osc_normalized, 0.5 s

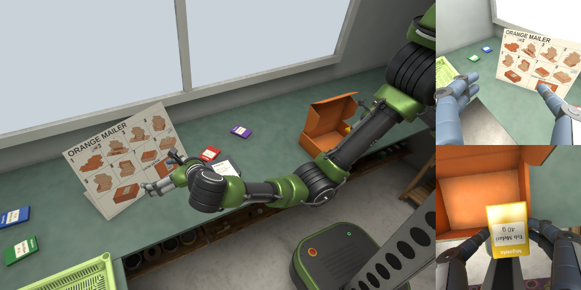R 339 -74 917, 18 -1 -98, -1 -100 1, 61, tips 0 -39 145, 12 39 146, -12 39 146. L 294 833 1103, 65 58 -49, 65 -76 -3, 98, tips 0 58 146, 12 -57 147, -12 -57 147. Base. Camera -227 883 1685, 66 -30 -68, -41 -91 0

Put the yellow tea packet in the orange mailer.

[0.267, 0.329, -0.250, 0.000, 0.008, 0.003, 0.27, 0.000, 0.000, 0.000, 0.000, 0.000, 0.000, 0.000, 0.000, 0.000, 0.006, 0.001, -0.002, 0.000, 0.000, 0.000, -0.56, 0.000, 0.000, 0.000, 0.000, 0.000, 0.000, 0.000, 0.000, 0.000, 0.000, 0.000, 0.000]
